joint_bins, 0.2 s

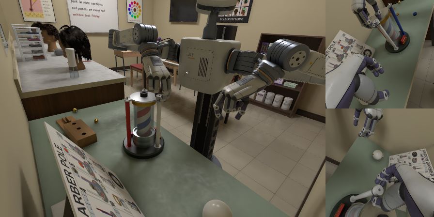R joints 101 21 -85 95 97 -61 6, 508 75 247, 0 -1 -100, 34 94 -1, 29, tips 15 25 124, 24 69 126, 7 69 125, -10 41 66, -22 39 60. L joints 110 87 -94 123 108 -67 -14, 423 302 225, -1 0 -100, -64 77 1, 41, tips 14 -19 125, 24 -74 125, 6 -74 125, -10 -41 66, -21 -39 60. Torso joints 575. Base. Camera 932 446 470, -69 -58 -44, -66 75 5

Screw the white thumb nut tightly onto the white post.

117 115 141 94 171 101 28 77 128 128 128 128 128 128 128 128 128 128 128 128 129 128 128 128 128 128 128 128 128 128 108 128 128 128 128 128 128 128 128 128 128 128 128 128 128 128 128 128 128 128
